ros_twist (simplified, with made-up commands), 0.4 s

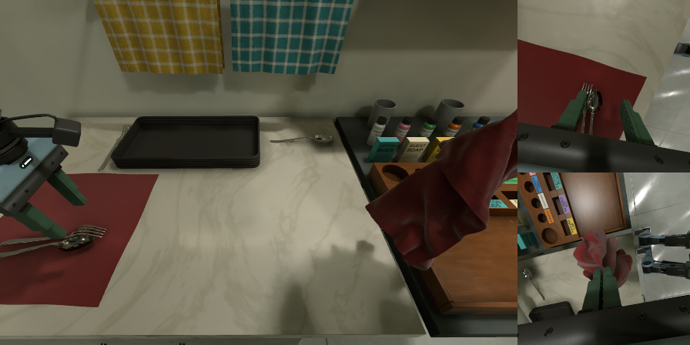R 408 -255 1103, -1 -2 -100, -100 1 1, 2. L 424 299 918, 0 -6 -100, -100 -5 0, 50. Base. Head 0 45. Camera 227 0 1207, 71 0 -71, 0 -100 0

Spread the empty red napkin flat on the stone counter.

right_twist: {linear: {x: 0.002, y: 0.045, z: 0.007}, angular: {x: 0.00, y: 0.00, z: 0.00}}
right_gripper: {position: 0.002}
left_twist: {linear: {x: -0.003, y: -0.057, z: 0.007}, angular: {x: -0.26, y: -0.02, z: -0.02}}
left_gripper: {position: 0.050}
cmd_vel: {linear: {x: 0.000, y: 0.000}, angular: {z: 0.000}}
head: {pan: 0.00, tilt: 0.00}
